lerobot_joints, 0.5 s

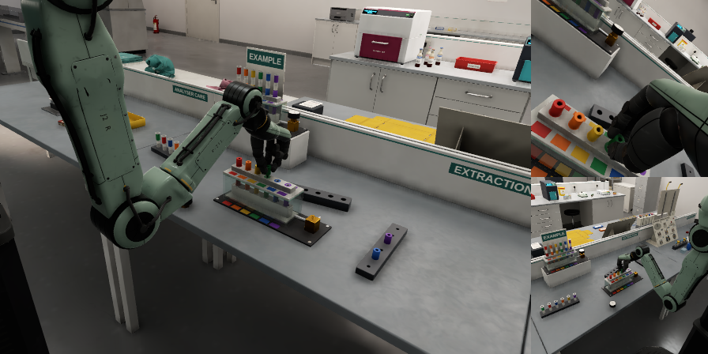R joints -6 0 126 4 -85 -4, 550 87 145, 7 4 -100, 98 19 8, 4, tips 19 45 148, 31 67 150, 7 69 149, -13 52 67. Torso joints 705. Base. Camera -93 -591 587, 61 65 -45, 74 -66 5
{"j1.pos": -6.0, "j2.pos": 0.2, "j3.pos": 125.9, "j4.pos": 4.4, "j5.pos": -84.7, "j6.pos": -3.5, "grip.pos": 4, "thumb_x.pos": 19.0, "thumb_y.pos": 44.6, "thumb_z.pos": 147.7, "index_x.pos": 30.6, "index_y.pos": 66.6, "index_z.pos": 149.8, "middle_x.pos": 7.0, "middle_y.pos": 69.3, "middle_z.pos": 149.3, "ring_x.pos": -13.5, "ring_y.pos": 52.1, "ring_z.pos": 67.4, "t1.pos": 704.9, "forward.pos": 0.0, "left.pos": 0.0, "turn_left.pos": 0.0}

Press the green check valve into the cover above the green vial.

{"j1.pos": -6.1, "j2.pos": -0.8, "j3.pos": 123.8, "j4.pos": 4.3, "j5.pos": -81.6, "j6.pos": -3.7, "grip.pos": 0, "thumb_x.pos": 19.8, "thumb_y.pos": 62.0, "thumb_z.pos": 141.5, "index_x.pos": 28.2, "index_y.pos": 57.0, "index_z.pos": 146.2, "middle_x.pos": 6.9, "middle_y.pos": 58.8, "middle_z.pos": 144.4, "ring_x.pos": -13.5, "ring_y.pos": 52.2, "ring_z.pos": 67.4, "t1.pos": 704.7, "forward.pos": 0.0, "left.pos": 0.0, "turn_left.pos": 0.0}
